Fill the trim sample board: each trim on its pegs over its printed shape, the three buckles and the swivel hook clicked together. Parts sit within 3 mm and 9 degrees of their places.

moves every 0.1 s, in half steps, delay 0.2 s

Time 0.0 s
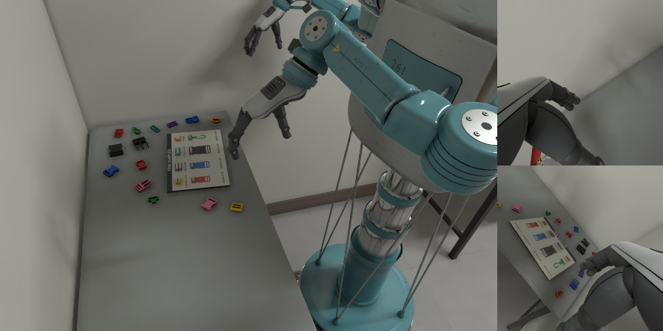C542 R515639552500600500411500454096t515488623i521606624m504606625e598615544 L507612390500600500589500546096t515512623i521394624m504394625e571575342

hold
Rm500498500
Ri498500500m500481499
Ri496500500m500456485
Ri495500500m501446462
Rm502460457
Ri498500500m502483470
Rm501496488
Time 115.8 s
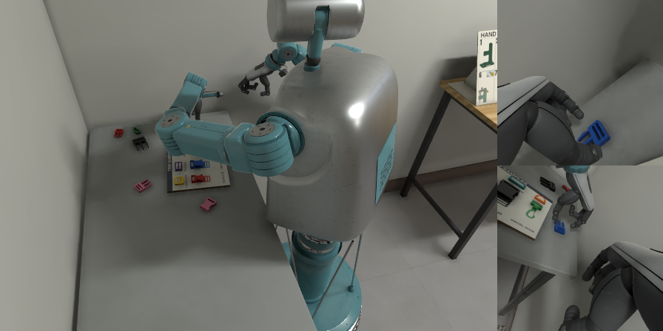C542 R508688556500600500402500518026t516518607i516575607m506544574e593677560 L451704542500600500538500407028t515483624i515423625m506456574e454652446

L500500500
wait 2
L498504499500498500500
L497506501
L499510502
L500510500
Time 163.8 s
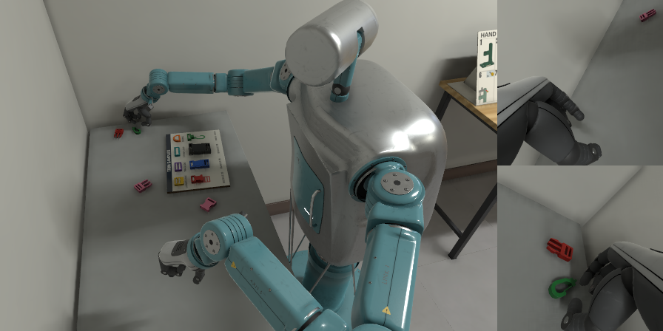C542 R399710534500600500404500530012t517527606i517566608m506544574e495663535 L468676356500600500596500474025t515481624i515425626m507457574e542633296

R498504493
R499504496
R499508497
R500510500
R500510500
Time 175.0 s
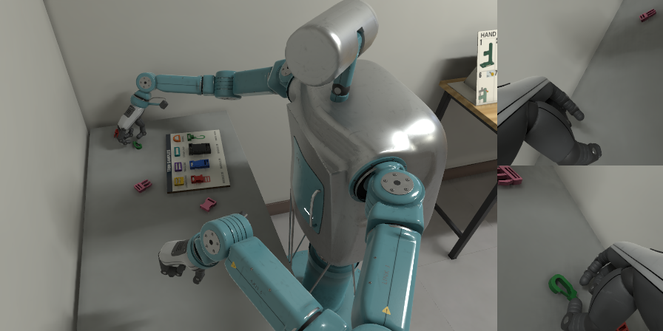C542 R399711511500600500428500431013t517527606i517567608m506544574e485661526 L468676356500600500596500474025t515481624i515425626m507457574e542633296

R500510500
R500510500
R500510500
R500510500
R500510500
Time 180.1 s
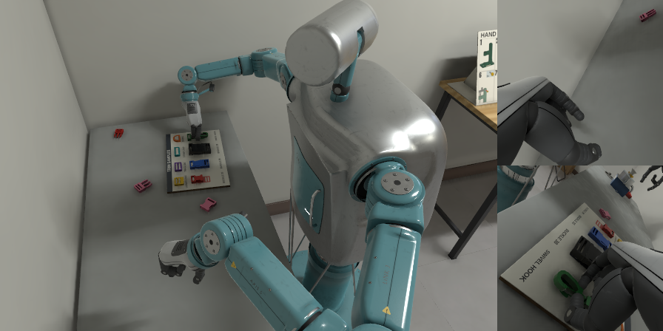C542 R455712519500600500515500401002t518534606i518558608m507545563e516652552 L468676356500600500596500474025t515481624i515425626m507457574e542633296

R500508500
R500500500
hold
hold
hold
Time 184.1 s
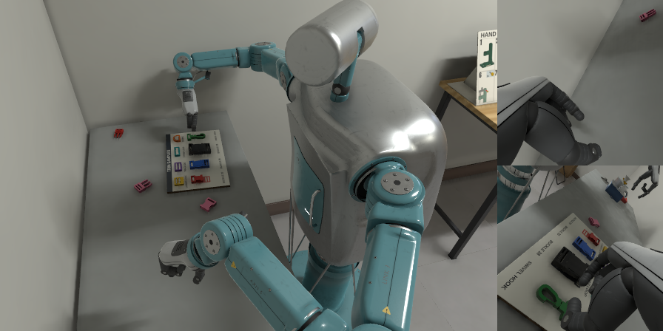C542 R453699519500600500516500401014t518527610i517568613m507543574e514647552 L468676356500600500596500474025t515481624i515425626m507457574e542633296

Rt498474503i501521500
Rt497486499
Rt498493499
hold
hold
hold
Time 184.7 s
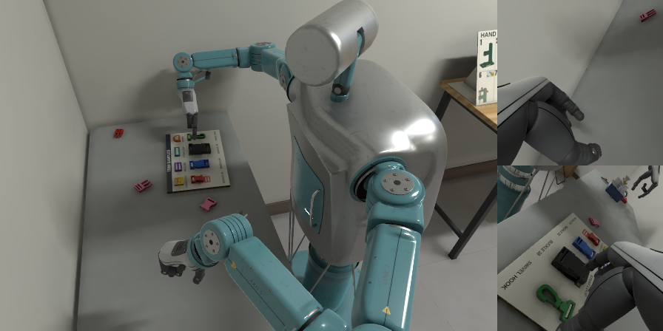C542 R453699519500600500516500401071t515488623i515605624m507543574e514647552 L468676356500600500596500474025t515481624i515425626m507457574e542633296

R500500500500508500500t500504501i500490501
R500500500500518500500t500509501
R502502501500536500500t500508501i500492501
R502504501500554500500t500506500
R504504501500570500500t500501500i500497500
R504502501500580500500t500505501i500493501m500500499
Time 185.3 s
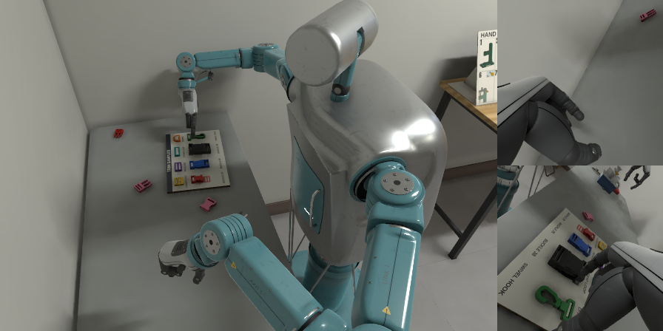C542 R453700519500600500497500400057t515497624i515595625m507543574e521651553 L468676356500600500596500474025t515481624i515425626m507457574e542633296

R504504501500586500500t500503500i500499500m500501500
R504504501500586500500t500502500i500502500
R504504501500586500500
R504506501500584500500t500499500
R504510501500576500500
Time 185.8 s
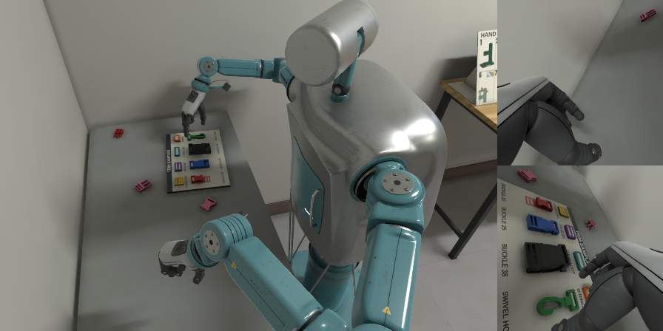C542 R454701519500600500430501429053t515501625i515592626m507544574e540661550 L468676356500600500596500474025t515481624i515425626m507457574e542633296

R502512501500564500500
R500512500499546502500
R500510500499528502500
R502506501500514500500
hold
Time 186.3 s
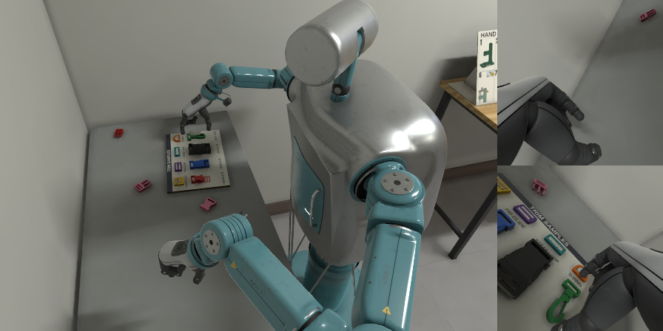C542 R454703520499600500402500479054t515500625i515593626m507544574e546667546 L468676356500600500596500474025t515481624i515425626m507457574e542633296

hold
hold
R498504499
R498506499
R498508499
R500510500
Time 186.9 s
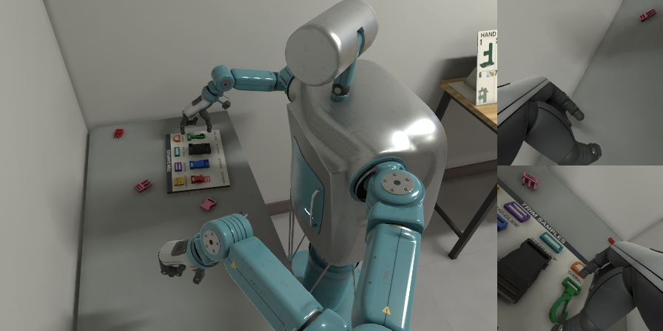C542 R455704520500600500402500482054t515500625i515593626m507544574e546668546 L468676356500600500596500474025t515481624i515425626m507457574e542633296

R500512500
R500510500
R500510500
R500510500
R500510500
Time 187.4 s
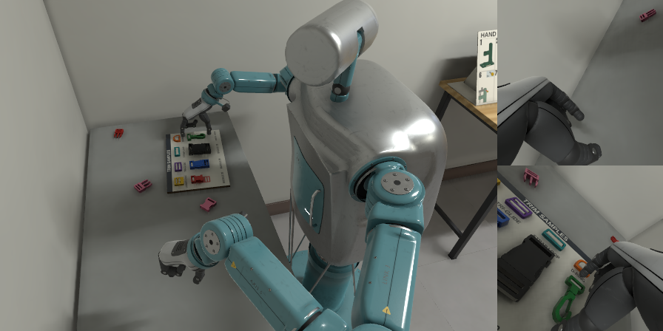C542 R454706519500600500402500482054t515500625i515593626m507544574e546668546 L468676356500600500596500474025t515481624i515425626m507457574e542633296

R500510500
hold
R500500500
hold
hold
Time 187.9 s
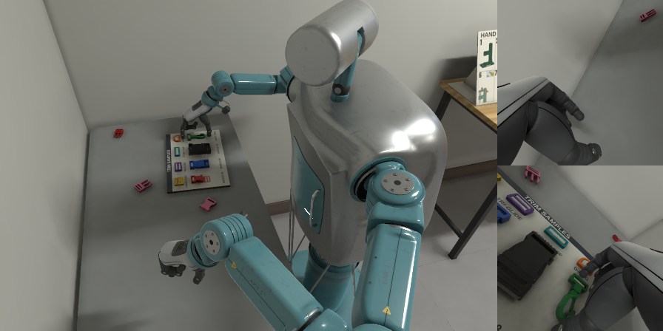C542 R454708519500600500402500482052t515501625i515592626m507544574e546669545 L468676356500600500596500474025t515481624i515425626m507457574e542633296

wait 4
Rt500504500i500496500
hold
Rt500504500i500496500
Rt500504500i500495500
Rt500504500
Rt500504500i500495500
Rt500504500i500495500
Rt500504500i500495500
Rt500499500i500499500
Rt501512500i501488500m500500499
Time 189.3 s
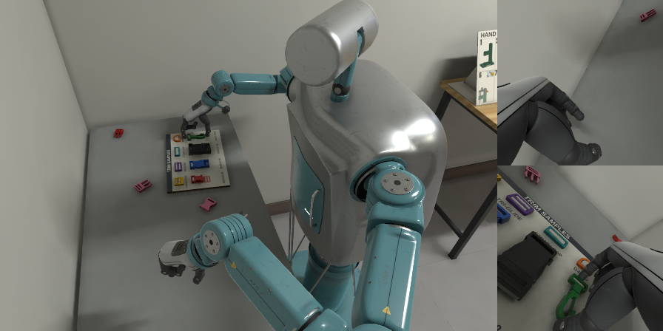C542 R454708519500600500402500482044t515506624i515586625m507544574e546669545 L468676356500600500596500474025t515481624i515425626m507457574e542633296

Rt501524498i502476497m500500497
Rt502533495i503468494
Rm500500497
Rt502533494i503468493m500500497
Rm500500497
Rm500500497
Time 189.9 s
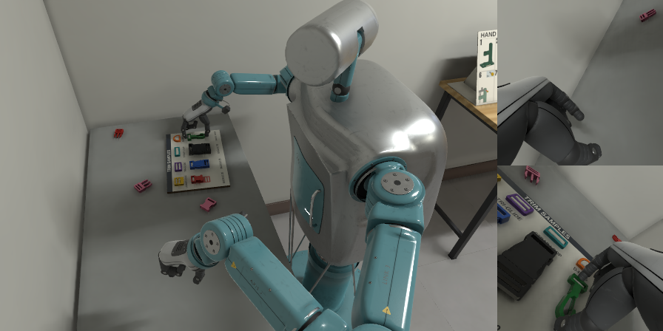C542 R454708519500600500402500482040t515509625i516583625m507544570e546669545 L468676356500600500596500474025t515481624i515425626m507457574e542633296

Rt502531495i502469494m500500497
Rt501515499i501485499m500500499
Rt501500500i501500500m500500502
Rt500499500i500501500
Rt500499500i500502500
Rt500498500i500502500
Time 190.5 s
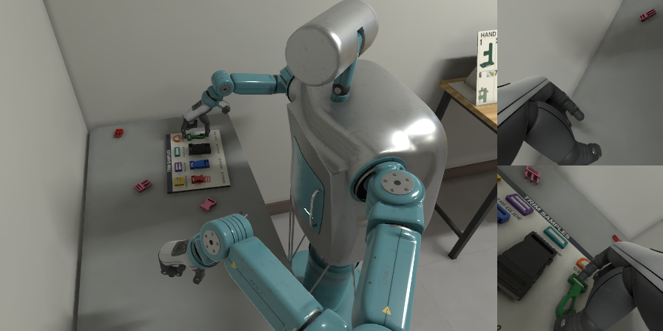C542 R454708519500600500402500482042t516508625i516584625m507544568e546669545 L468676356500600500596500474025t515481624i515425626m507457574e542633296

Rt500497500i500503500
Rt500494500i500506500m500500502
Ri499507500m500499504
Ri499506500
Rt500500499i499504500m500500503
R500494500t500504500i500495500
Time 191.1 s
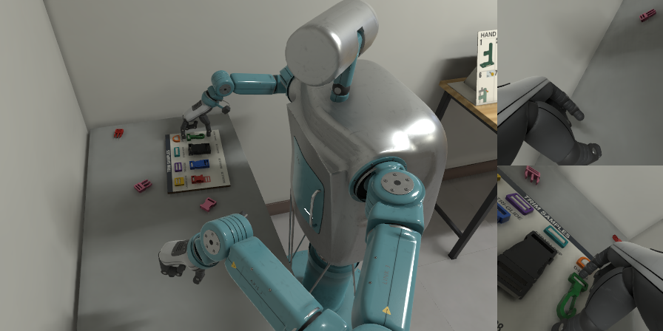C542 R454708519500600500402500482052t515501625i515592626m507543572e547669545 L468676356500600500596500474025t515481624i515425626m507457574e542633296

R500486500t500514500i500484500m500500499
R498476499t501523500i502475499m500500497
R496468501t500496500i500505500m500500501
R482470502500502500500
R463482504
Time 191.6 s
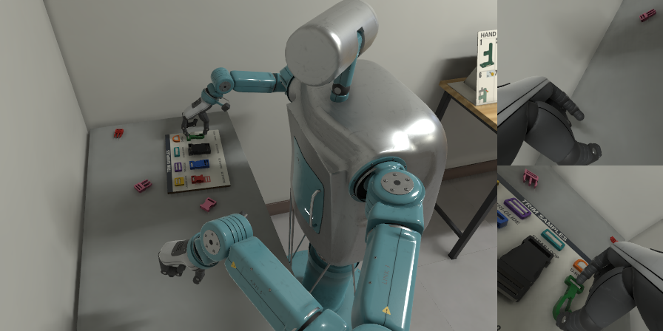C542 R454705519500600500402500482027t516517625i516574626m507544572e546668546 L468676356500600500596500474025t515481624i515425626m507457574e542633296

R432494506498504499500
R406498509498506499500
R392500510500506500500
R392500510502506501500
R394498511501506503500
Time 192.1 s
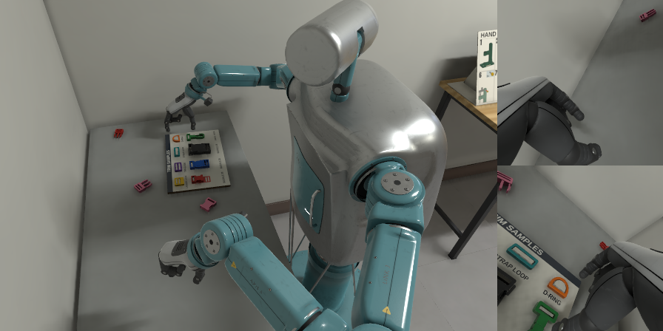C542 R435702521501600500401501486050t515502625i515591626m507544574e526662549 L468676356500600500596500474025t515481624i515425626m507457574e542633296

R396498512499506502500
R395500514499508502500e411530447
R388502511499508502500e402544423
R378504508499506502500e390524410
R379500506501506503500
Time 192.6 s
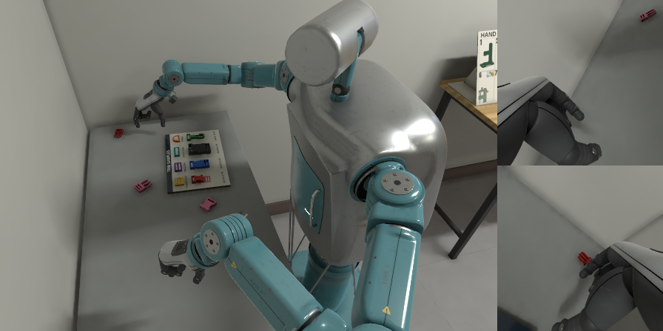C542 R410701525501600500400501492050t515502625i515591626m507544574e506660544 L468676356500600500596500474025t515481624i515425626m507457574e542633296

R394500505502506501500
R419506501
R447516500
R471522498
R488522498
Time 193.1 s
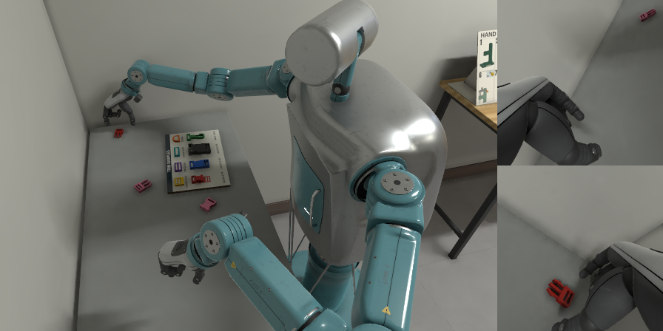C542 R383703527501600499400501497050t515502625i515591626m507544574e477655519 L468676356500600500596500474025t515481624i515425626m507457574e542633296

R496514499
R498506499
hold
hold
R501500498500502500500
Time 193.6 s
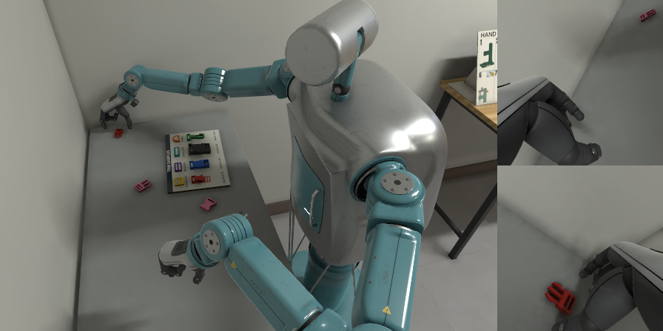C542 R381706527500600500400500497050t515502625i515591626m507544574e475655516 L468676356500600500596500474025t515481624i515425626m507457574e542633296

hold
hold
hold
R500502500t500505500i500496500
R499506502t500510500i500491500
R500508500t500511500i500490500
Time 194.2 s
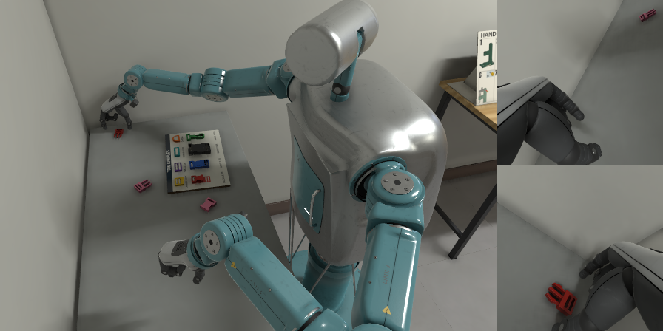C542 R381706526500600500400500498050t515502625i515591626m507544574e475655516 L468676356500600500596500474025t515481624i515425626m507457574e542633296

R500508500t500510500i500490500
R500510500t500499500i500498500
R500510500t500507499i500492499m500500499
R500510500t500499500i500497500m499500500
R500510500t500503500i500496500
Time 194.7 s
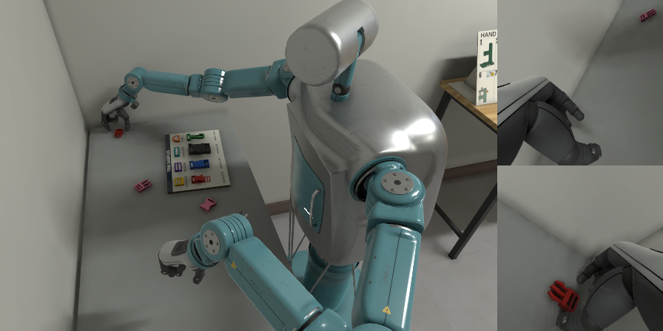C542 R381708527500600500400500498033t515513625i515579626m507544574e475655516 L468676356500600500596500474025t515481624i515425626m507457574e542633296

R500510500t500502500i500497500
R500510500t501515498i502485497m500500498
Rt500502500i500499500m501500500
R500502500t499500500
R500502500t499495501i498508501
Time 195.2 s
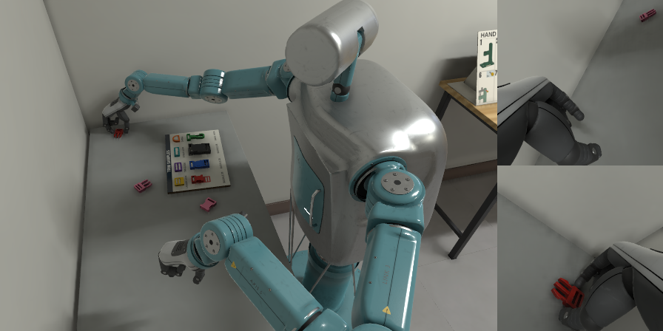C542 R381711526500600500400500498017t516523624i516567624m506543573e475655515 L468676356500600500596500474025t515481624i515425626m507457574e542633296

Rt500498500m500500501
Ri499505500
Rt500506500i500496500
Rt500505500i500496500
Rt500505500
Rt500504500i500495500
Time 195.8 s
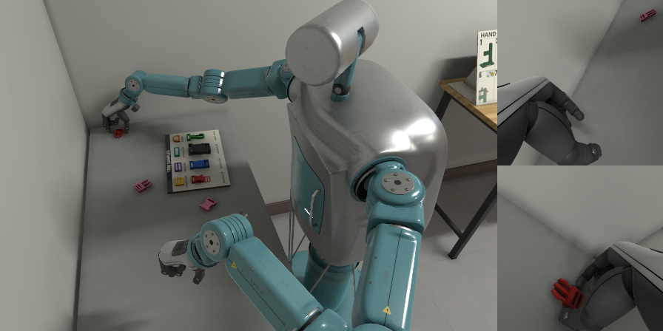C542 R381710526500600500400500498021t515522624i515572625m507543574e475655515 L468676356500600500596500474025t515481624i515425626m507457574e542633296

Rt500504500
Rt500504500i501495500
Rt500504500i501494500
Rt500499500i501498500
Rt500506498i501492498m500500499
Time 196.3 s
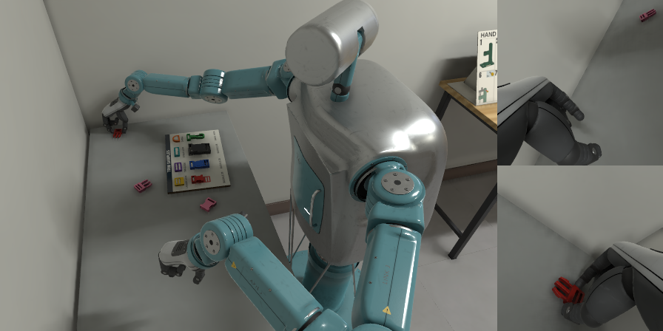C542 R381710526500600500400500498013t515528625i515568626m507543574e475655515 L468676356500600500596500474025t515481624i515425626m507457574e542633296

Rt501513496i502486496m500500497
Rt501517495i502483495
Rm500500497
R502498501i502483495m500500497
R502488501t502516496m500500497
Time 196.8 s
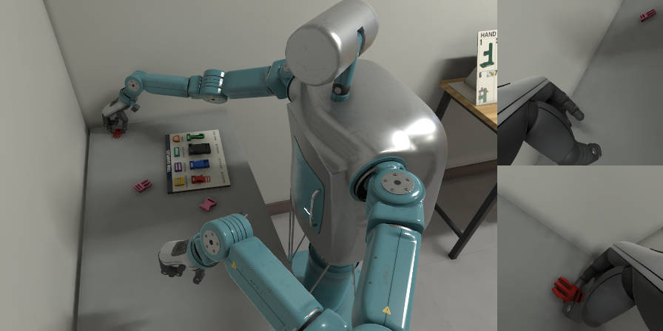C542 R381710526500600500400500498011t515529624i515567625m507543572e475655515 L468676356500600500596500474025t515481624i515425626m507457574e542633296

R502472501m500500497
R502458501
R510456497500498500500m500500497
R524458494500496500500
R546458491500494500500t501516495m500500497
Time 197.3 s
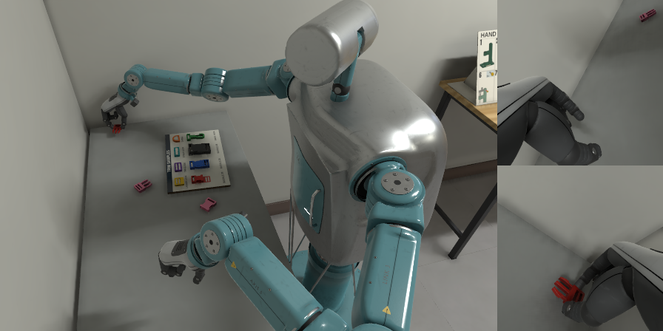C542 R382703526500600500400500497011t516529624i515566625m507544567e477656518 L468676356500600500596500474025t515481624i515425626m507457574e542633296

R569452486500492500500
R589444483498490499500
R601438479498488499500m500501499
R608436477498488499500
R611434476498488499500
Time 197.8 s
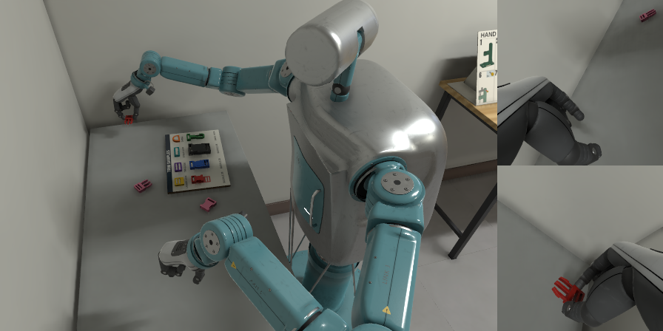C542 R401689523499600500401500489011t516529624i515566625m507544564e494660536 L468676356500600501596500474025t515481624i515425626m507457574e542633296

R611434476499486497500
R608434477499486497500
R601438479499488497500
R587446482499490497500
R566458487499492497500
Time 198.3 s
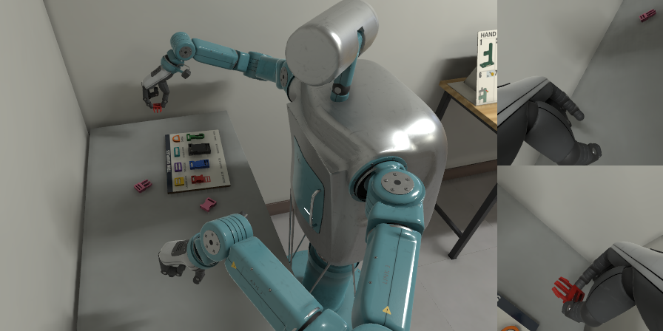C542 R427674517499600501402499479011t516529624i515566625m507545563e510654548 L468676356500600501596500474025t515481624i515425626m507457574e542633296

R543472492499494497500
R525486496
hold
hold
hold
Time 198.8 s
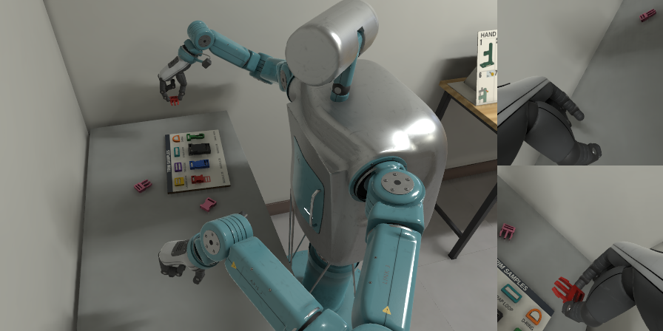C542 R440666514500600500403500474011t516529624i515566625m507545563e516657549 L468676356500600500596500474025t515481624i515425626m507457574e542633296

hold
R500498500
R500490500 L500492500
R502478501499500502500e501484498 L502480501e502500505
R502466501e504470499 L502466501e506494508
R502456501e504456501 L502456501499500502500e507484511
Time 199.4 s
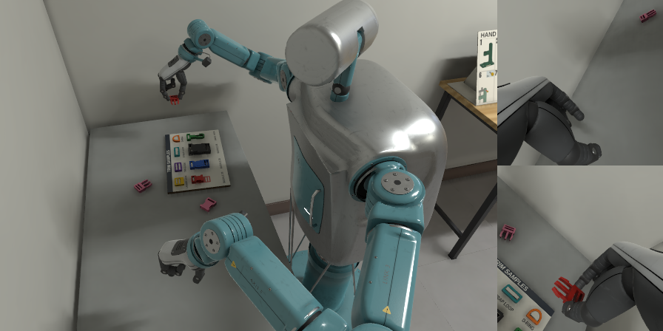C542 R440664514500600500403500474011t516529624i515566625m507545563e516656550 L468674356500600500596500474025t515481624i515425626m507457574e542633296

R502450501e501446504 L500448500e505478510
R500450500e502446505 L500448500e505474510
R500456500e505450504 L500456500e505470510
R500458500e506452502 L500460500e506468508
R500458500e506452502 L500460500e506468508
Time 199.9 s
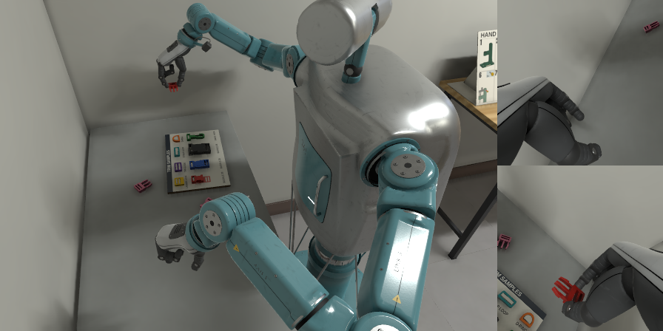C542 R441652514500600500403500474011t516529624i515566625m507545563e516644550 L468661356499600500596501474025t515481624i515425626m507457574e543628299

R500460500e506452502 L500458500e506468508
R500456500e505448504 L500456500e505468510
R498456499e505448504 L500456500e505468510
R498456499e503448503 L500458500e505466510
R500458500e504450501 L500460500e505466510
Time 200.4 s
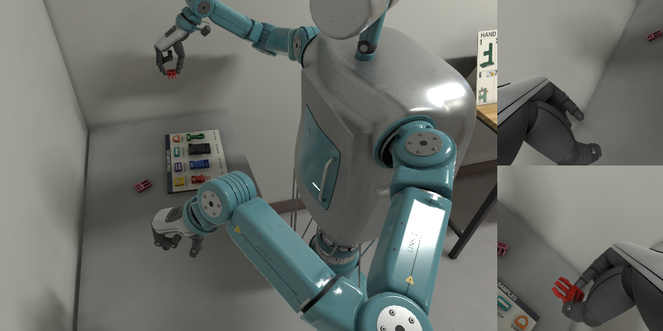C542 R441640514500600500403500474011t516529624i515566625m507545563e518631551 L468650356499600500596501474025t515481624i515425626m507457574e544620301

R500456500e504450501 L500458500e503468510
R500460500e504452501 L498460499e503472510
R498464499e504454501 L498464499e502474511
R498472499e506458500 L500472500501500498500e505476510
R500484500e504472499 L500484500e503490510
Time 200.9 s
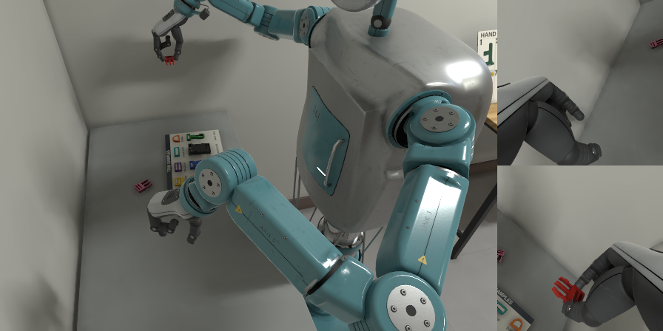C542 R440629514500600500403500474011t516529624i515566625m507545563e518617551 L468639356499600500596501474025t515481624i515425626m507457574e545611304

R500496500 Le500504506
hold
hold
hold
hold
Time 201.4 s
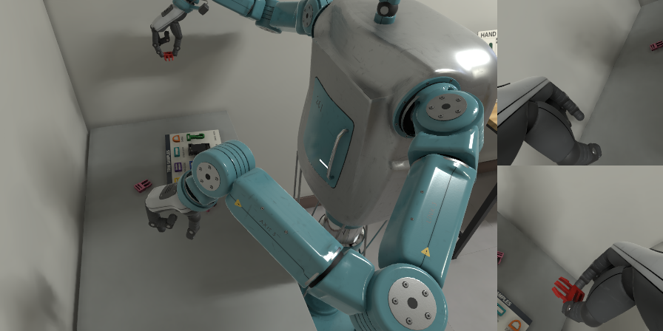C542 R440626514500600500403500474011t516529624i515566625m507545563e519611552 L468636356500600501596500474025t515481624i515425626m507457574e546609306

L500500500 B498502500
B493510500
B484522501
B476533501
B470541501
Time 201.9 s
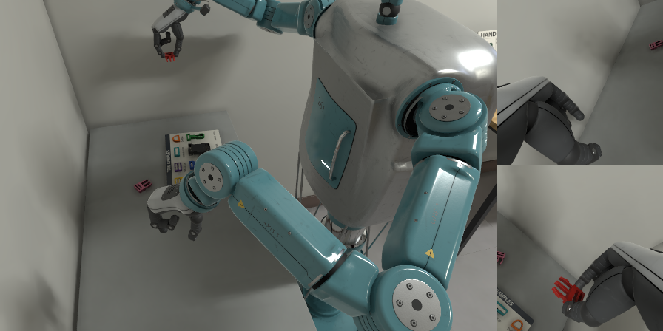C542 R444627511500600499403500474011t516529624i515566625m507545563e524611548 L472636353501600500596499474025t515481624i515425626m507457574e550609302

B468544501
B470542501
B474535501
B481525501
B490514500
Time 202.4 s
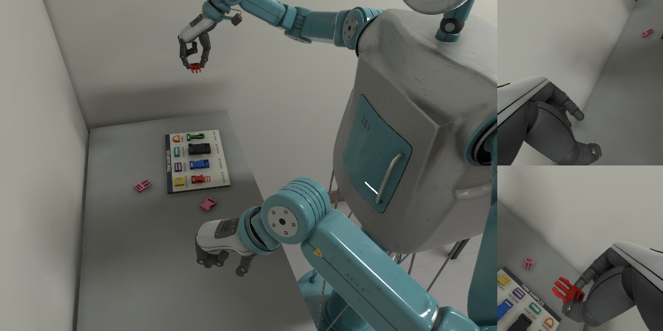C542 R465626494500600500404500473011t516529624i515566625m507545563e541611533 L493636335500600501597500474025t515481624i515425626m507457574e569609288

hold
hold
hold
hold
hold
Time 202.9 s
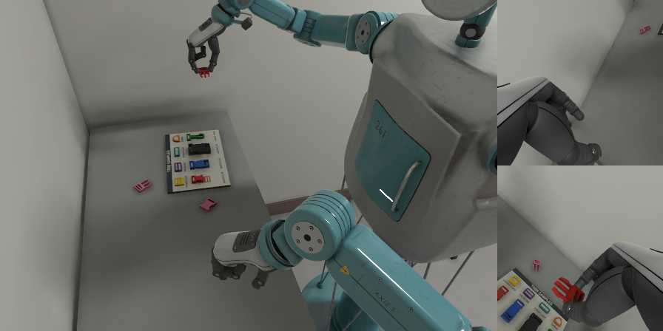C542 R469626490500600500404500473011t516529624i515566625m507545563e548611528 L497636332500600500597500474025t515481624i515425626m507457574e576609282

hold
hold
hold
hold
R501512496500508500500
R501528492500518500500
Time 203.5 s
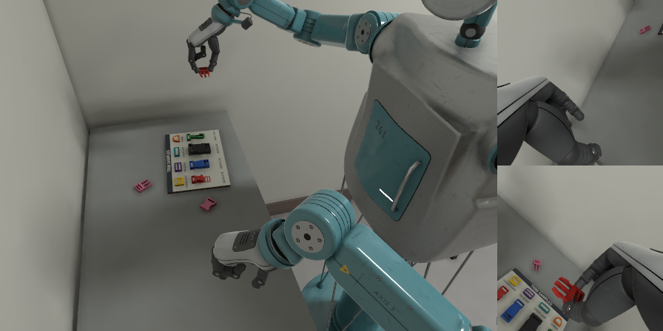C542 R469626490500600500404500473011t516529624i515566625m507545563e548611528 L498636331500600500597500474025t515481624i515425626m507457574e576609282

R504552482500532500500
R507574475500546500500
R507602469501564498500
R507620462501576498500
R508626458500582500500e482594430
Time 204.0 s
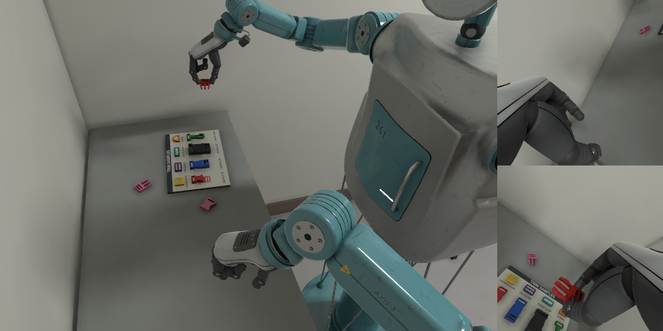C542 R470636487500600500400500496011t516529624i515566625m507545563e550617526 L498636331500600500597500474025t515481624i515425626m507457574e576609282

R508626458501582503500
R508628458501584503500
R508628458502584501500
R508626458500580500500
R510620461500576500500
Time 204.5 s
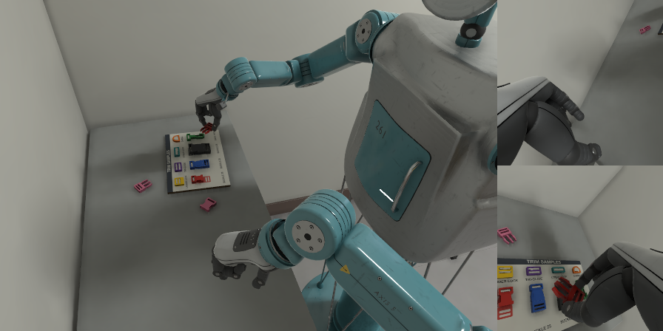C542 R473673475500600499428500570011t516529624i515566625m507545563e545644501 L498636331500600500597500474025t515481624i515425626m507457574e576609282

R509608469502564501500e491534407
R506592477502548501500
R503566486500530500500
R501542492500516500500
R501522498500508500500
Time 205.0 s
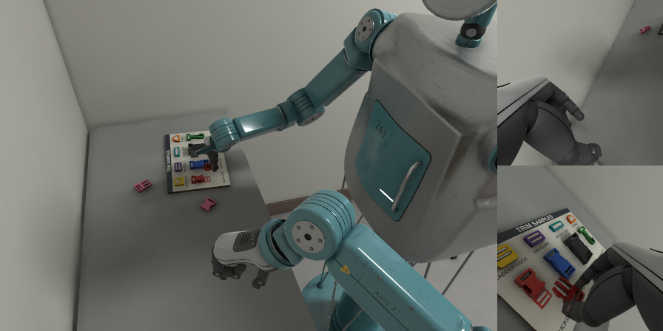C542 R475699467500600500475500597011t516529624i515566625m507545563e543652481 L498636331500600500597500474025t515481624i515425626m507457574e576609282

hold
hold
hold
R500504500
R498510499500498500500
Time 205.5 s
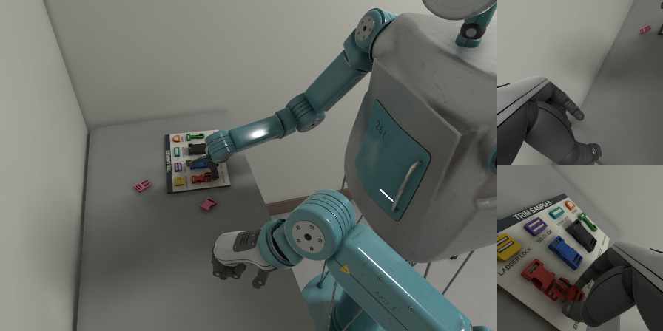C542 R475705466500600500483500598011t516529624i515566625m507545563e543653476 L498636331500600500597500474025t515481624i515425626m507457574e576609282

R498512499
R498510499
hold
R498502499
R494500498
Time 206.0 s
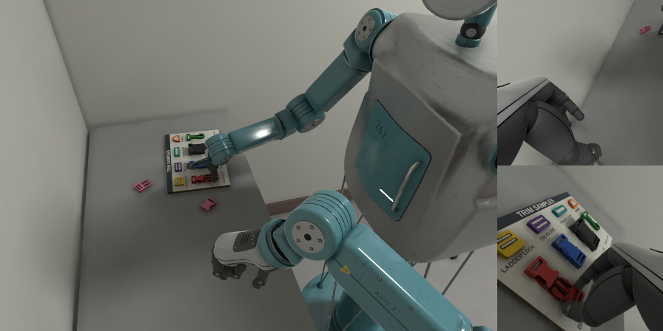C542 R474708466500600500482500598011t516529624i515566625m507545563e543653476 L498636331500600500597500474025t515481624i515425626m507457574e576609282

R492500497
R488500498
R486500497
R492500499
hold
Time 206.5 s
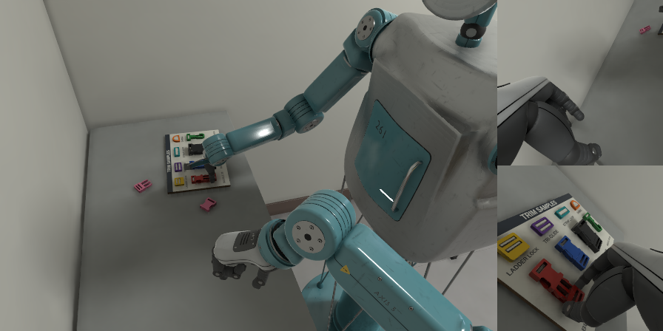C542 R472708465500600500482500598011t516529624i515566625m507545563e542652475 L498636331500600500597500474025t515481624i515425626m507457574e576609282

hold
R498500499499500502500
hold
R496500501
R494500500
R490500499
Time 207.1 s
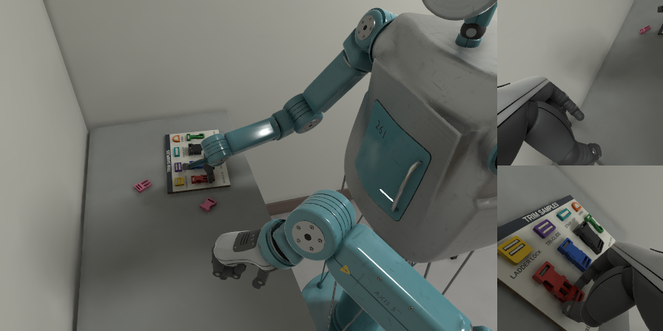C542 R471708465500600500482500598011t516529624i515566625m507545563e541652474 L498636331500600500597500474025t515481624i515425626m507457574e576609282

R488500498
R488500498
R492500497
hold
R498500499
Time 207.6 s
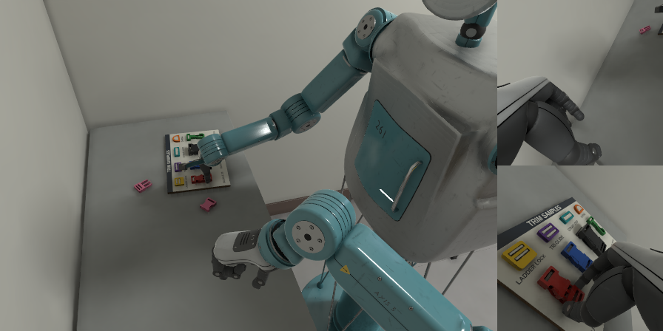C542 R469708465500600500482500598011t516529624i515566625m507545563e539651473 L498636331500600500597500474025t515481624i515425626m507457574e576609282

hold
hold
R500498500t500512497i502488497
Rt500504499i501496499
R500498500t500499500i500501500
Rt500499500i500501500
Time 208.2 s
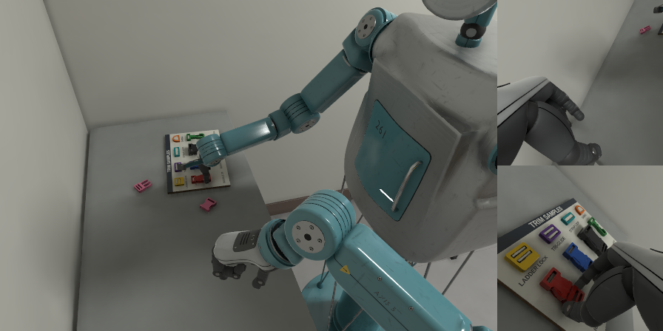C542 R468708464500600500482500598012t515529624i515567625m507545563e538651472 L498636331500600500597500474025t515481624i515425626m507457574e576609282

Rt500498500i500501500
R500498500t500498500i500502500
R500492500t500494500i500505500m500500502
R500484500t500489500i500510500m500499506
R500476500t500485500i500514500m500498507
